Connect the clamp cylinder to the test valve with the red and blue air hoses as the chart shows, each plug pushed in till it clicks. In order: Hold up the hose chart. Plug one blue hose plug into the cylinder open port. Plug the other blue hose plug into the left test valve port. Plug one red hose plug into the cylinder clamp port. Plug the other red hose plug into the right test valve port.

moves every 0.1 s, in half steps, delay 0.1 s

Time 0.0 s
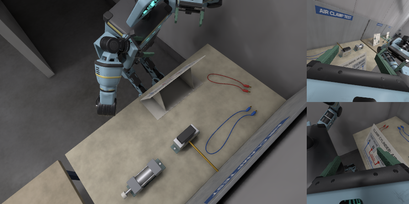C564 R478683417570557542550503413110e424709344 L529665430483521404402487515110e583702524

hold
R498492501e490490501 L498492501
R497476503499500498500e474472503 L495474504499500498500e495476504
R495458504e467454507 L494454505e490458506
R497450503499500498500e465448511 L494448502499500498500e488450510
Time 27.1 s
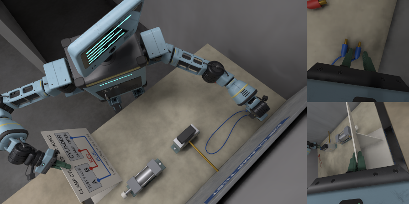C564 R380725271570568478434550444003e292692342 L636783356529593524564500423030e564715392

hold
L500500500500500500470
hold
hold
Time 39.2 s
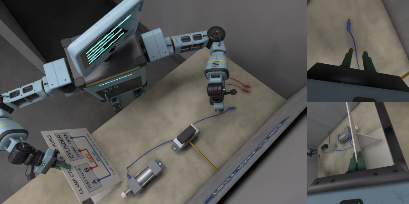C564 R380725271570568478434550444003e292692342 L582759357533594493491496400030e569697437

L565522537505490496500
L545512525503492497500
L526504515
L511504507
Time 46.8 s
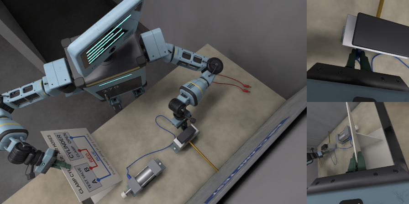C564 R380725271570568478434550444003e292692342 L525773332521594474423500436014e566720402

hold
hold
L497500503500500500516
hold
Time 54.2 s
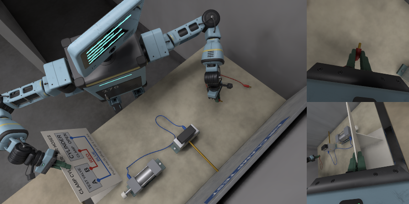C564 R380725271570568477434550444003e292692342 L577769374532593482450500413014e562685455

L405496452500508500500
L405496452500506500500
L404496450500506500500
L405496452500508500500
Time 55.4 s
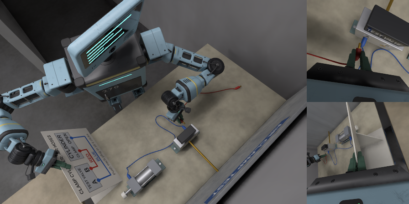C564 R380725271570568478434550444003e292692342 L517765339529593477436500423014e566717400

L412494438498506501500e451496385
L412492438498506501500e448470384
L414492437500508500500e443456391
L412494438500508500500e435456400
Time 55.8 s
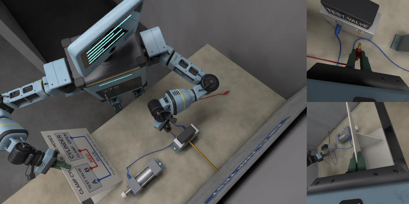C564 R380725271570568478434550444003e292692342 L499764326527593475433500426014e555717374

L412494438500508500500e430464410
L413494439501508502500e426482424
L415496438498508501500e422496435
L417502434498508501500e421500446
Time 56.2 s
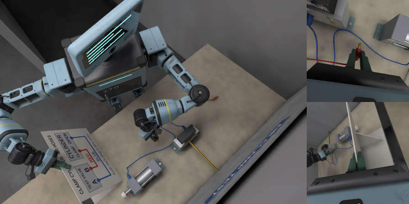C564 R380725271570568478434550444003e292692342 L480763312526593474429501430014e540710354

L425514432498508501500
L445532434498508501500
L465546443500506500500
L479542463500506500500
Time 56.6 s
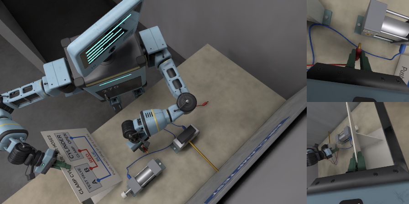C564 R380725271570568477434550444003e292692342 L466768298525593472425500434014e524711344

L486530480
L497518490498502501500
L505506493
L506500495
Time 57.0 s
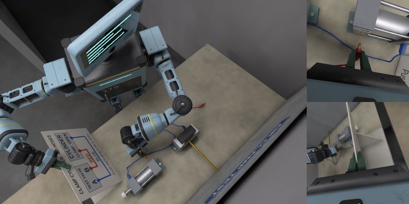C564 R380725271570568478434550444003e292692342 L463773293524593471423500436014e519714343

L505500496
L503500497
hold
L502500499
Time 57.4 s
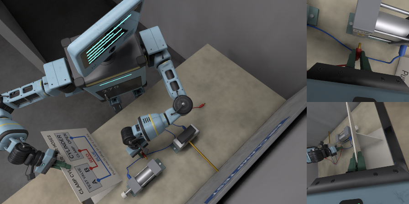C564 R380725271570568478434550444003e292692342 L464773293524593471423500436014e519714343

hold
hold
hold
L509502495
L517502489
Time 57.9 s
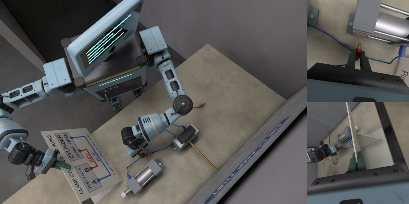C564 R380725271570568478434550444003e292692342 L464773292524593471423500436014e520714343

L520502486501500502500
L514500486
L510498487
L508498488
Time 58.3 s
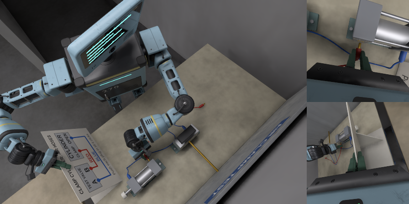C564 R380725271570568478434550444003e292692342 L468774290523593472423500436014e521714344

L509500490
L509500490
hold
hold
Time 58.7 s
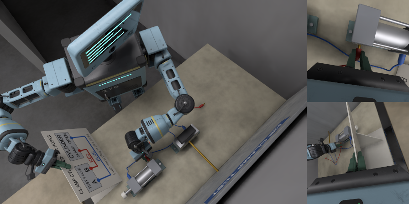C564 R380725271570568477434550444003e292692342 L469774288523593473423500436014e522713344

hold
L510500487
L516500479
L519500476
L521500472
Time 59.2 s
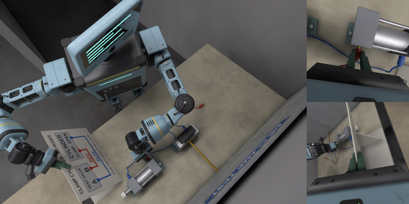C564 R380725271570568477434550444003e292692342 L470774287523594473423500436014e522713344

L524500470
L521500475
L516500479
L511500485495498497500
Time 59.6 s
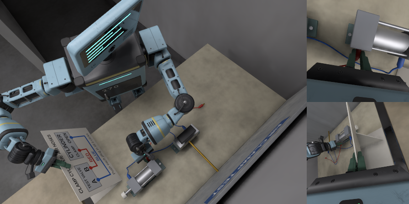C564 R379725272570568477434549444003e292692342 L471774286522594474423500436014e522713344

L503500495
R502500496 L498500501
L497500503
L497498503
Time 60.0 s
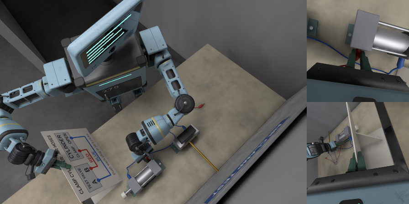C564 R380725271570568478434550444003e292692342 L471774286523593473424500435014e522713344

hold
hold
L497498503500500500516
hold
hold
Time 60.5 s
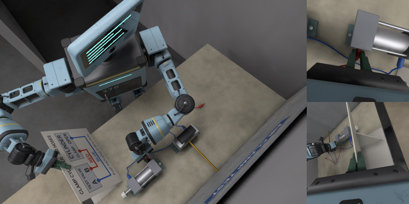C564 R380725271570568478434550444003e292692342 L471774286523593472424500435019e522713344

hold
L498488504
L492466512
L496446524500496500500
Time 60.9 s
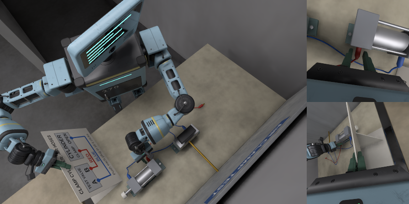C564 R380725271570568478434550444003e292692342 L470773287523593472424500435030e522713344

L508436540500488500500
L528438555500480500500
L548444567500472500500e552458519
L566452570501466502500e564432527
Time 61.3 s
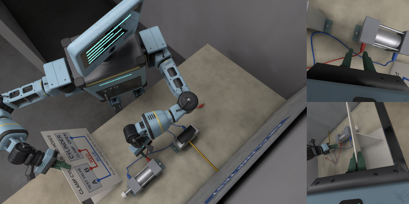C564 R380725271570568477434550444003e292692342 L472760295525593474429500430030e526708345

L578460568501464502500e568428537
L585466562501464502500e564434546
L593476555501464502500e567456556
L596480550501464502500e565478563
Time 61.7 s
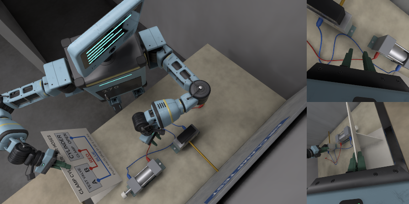C564 R380725271570568477434550444003e292692342 L488751309530593481449499414030e541694353

L598482549501464502500e565490568
L598482549501464502500e560492572
L596484550503464500500e555494576
L596482550501466502500e548492580
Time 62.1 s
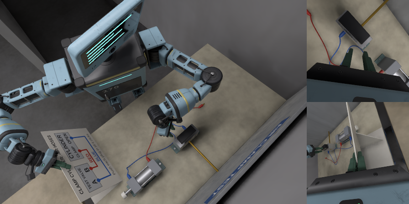C564 R380725271570568478434550444003e292692342 L509747320533594489474498404030e555691368

L593486553500466500500
L588496562501464502500
L582500570501462502500
L575508578500464500500
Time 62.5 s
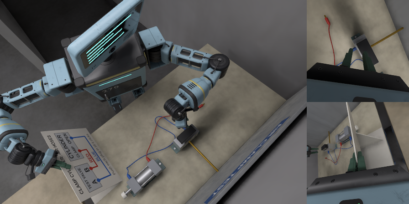C564 R380725271570568478434550444003e292692342 L529744331534594499500499400030e565690386

L566514583500466500500
L560520588501466502500
L556524589501464502500
L552526587500466500500
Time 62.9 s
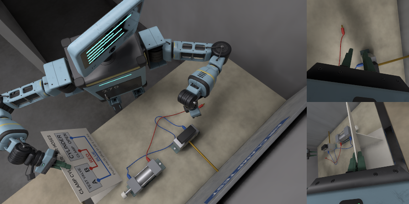C564 R380725271570568478434550444003e292692342 L543747349532594508526499403030e571693408

L545524579500470500500
L537516566501476502500
L524508545503484500500
L513504525502490499500
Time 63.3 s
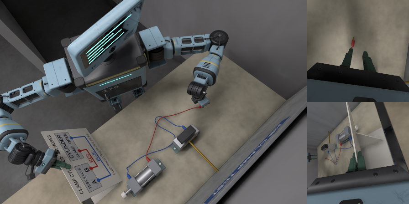C564 R380725271570568477434550444003e292692342 L553751366529595515547499412030e570694428

L506504511
hold
L502502499
hold
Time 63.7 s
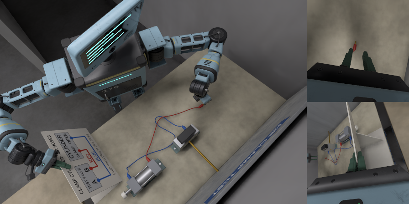C564 R380725271570568478434550444003e292692342 L555752370528594516551500414030e570694431

L500502500
hold
hold
hold
L494524499500498500500
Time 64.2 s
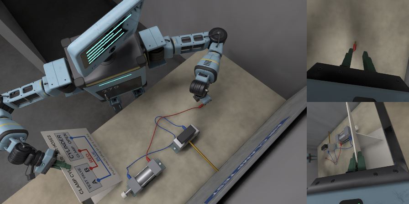C564 R380725271570568478434550444003e292692342 L555752370528594517551500414030e570695431

L489552499500496500500
L489574499500494500500
L490582501498494501500
L495574504498496501500
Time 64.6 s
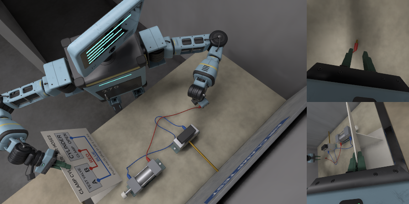C564 R380725271570568478434550444003e292692342 L553764369528594518554500416030e570697428

L502562506500498500500e501506489
L508554506
L511550507
L510544509
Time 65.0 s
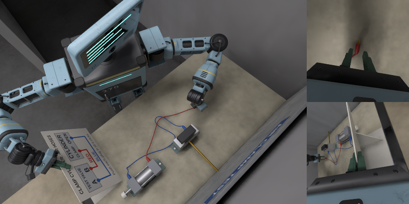C564 R380725271570568477434550444003e292692342 L554778371527594518555500417030e571699426

L509534508
L505518503
hold
L500502500
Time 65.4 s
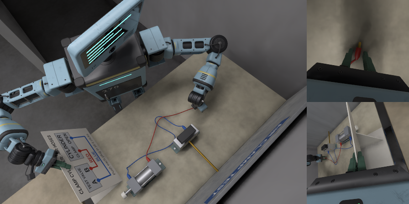C564 R380725271570568477434550444003e292692342 L555784372527594518555500417030e570701426

L500502500500500500470
hold
hold
hold
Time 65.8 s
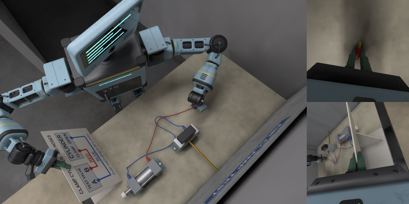C564 R380725271570568478434550444003e292692342 L555784372527594518555500417014e570701426

hold
hold
L495478504
L489456506
L476442502500510500500
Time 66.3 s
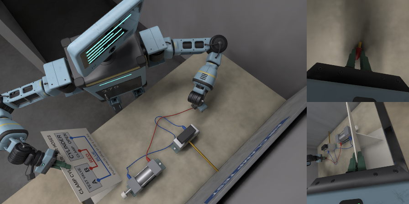C564 R380725271570568478434550444003e292692342 L555782372527594518555500417014e570700426

L460442489500522500500
L443454466500538500500
L428470445502552499500
L422480435502558499500e502504405
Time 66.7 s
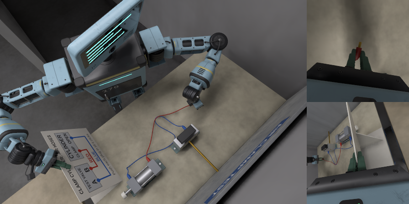C564 R380725271570568477434550444003e292692342 L547771370530595513541500409014e571699425

L421484433500558500500e496500402
L419484434500558500500
L418484436500560500500
L419484434500560500500
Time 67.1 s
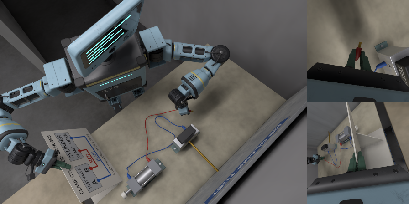C564 R380725271570568478434550444003e292692342 L529767355533594499498500400014e570700403

L419488434500560500500
L428500432500558500500e470496421
L439514433500558500500
L457530439500554500500
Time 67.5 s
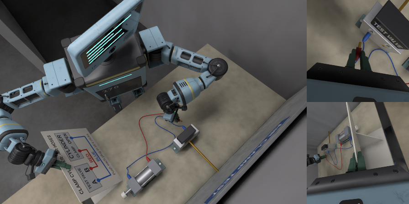C564 R380725271570568477434550444003e292692342 L513765341530594485455500411014e564700384

L472542448498548501500
L482538466498536501500
L486526483500522500500
L495514491500510500500
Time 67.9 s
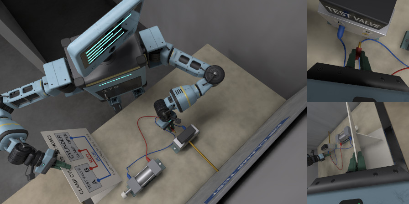C564 R380725271570568478434550444003e292692342 L505772330523594476427500432014e560702377

L504506492
L508502494
L505500496
hold
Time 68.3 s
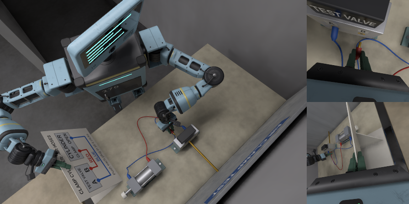C564 R380725271570568478434550444003e292692342 L505774328522594475424500435014e560703376

L502498499
hold
hold
hold
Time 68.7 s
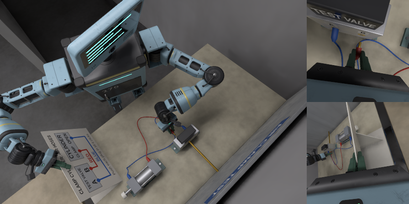C564 R380725271570568478434550444003e292692342 L506774328522594475424500435014e560703377

L508500494501502502500
L514498488
L515498487501502502500
L511500488
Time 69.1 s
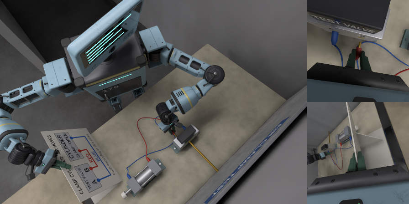C564 R380725271570568478434550444003e292692342 L507773326521595475423500436014e560702378

L508500488
L508500488
L509500490
L509498490
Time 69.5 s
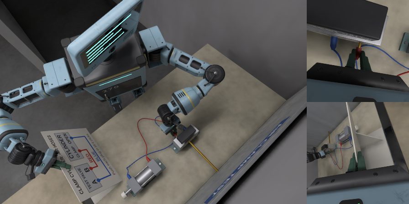C564 R380725271570568477434550444003e292692342 L509773324520595476423500436014e561702378

L508500491
hold
hold
L510500487
L516500479
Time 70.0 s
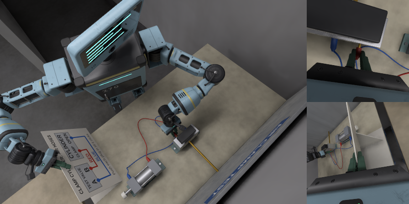C564 R380725271570568477434550444003e292692342 L510773323520595476423500436014e561702378

L519500476
L521500472
L524500470
L521500475
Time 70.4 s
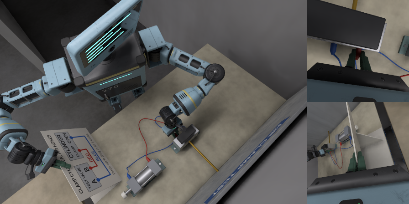C564 R379725271570568477434549444003e292692342 L512773321519595477423500436014e561701378

L516500479
L511500485
L505500493
L498500501
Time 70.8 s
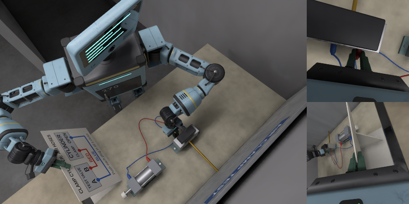C564 R379725271570568477434549444003e292692342 L512773321519595477423500436014e561702378

L497498503
L497498503
hold
hold
E500509
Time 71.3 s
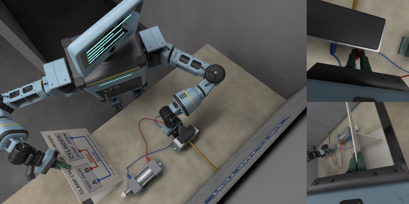C564 R380725271570568477434550444003e292692342 L512774321520595475423500436014e561702378

L497498503 E500531
E500559
E500575
E500569
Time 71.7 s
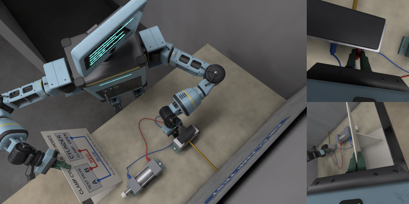C564 R380725271570568477434550444003e292692342 L512774321520595475423500436014e561702379

E500545
hold
hold
hold
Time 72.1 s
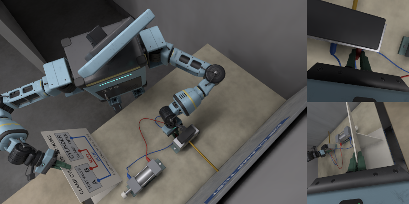C564 R380725271570568477434550444003e292692342 L512774321520595475423500436014e561702379

hold
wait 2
L497498503500500500516
Le499492496
hold
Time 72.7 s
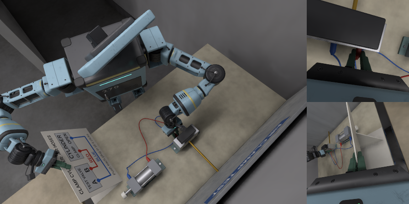C564 R380725271570568477434550444003e292692342 L511774321520595475423500436021e561702378

hold
L500492503
L494470508
L493448514
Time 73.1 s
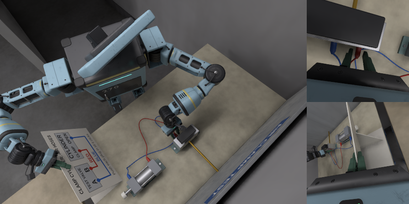C564 R380725271570568478434550444003e292692342 L511773322520595475423500436030e561701378

L503430516499500498500
L518420516
L543414514497500497500
L559412511496500495500
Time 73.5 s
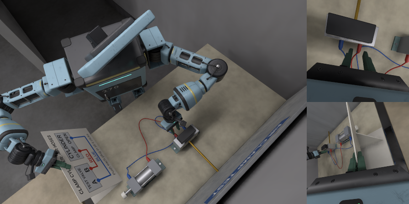C564 R380725271570568477434550444003e292692342 L512759325521594474423500436030e563694382

L566412510493500495500
L567412509493498495500
L567414509495498494500e515464565
L569414508495500494500e509472558
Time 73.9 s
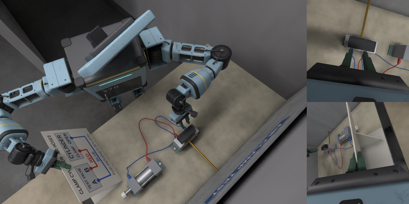C564 R380725271570568477434550444003e292692342 L525739327524592470423499436030e568687396

L567414509495500494500e508482556
L566414510495498494500e505484550
L560418507493498495500
L552434506
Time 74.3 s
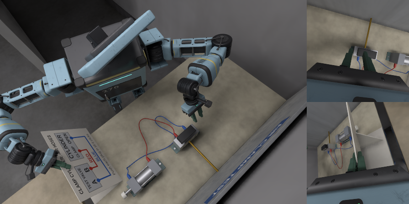C564 R380725271570568477434549444003e292692342 L540720329528590466423500436030e570682409

L539450504497500497500
L525470502
L511486501
hold
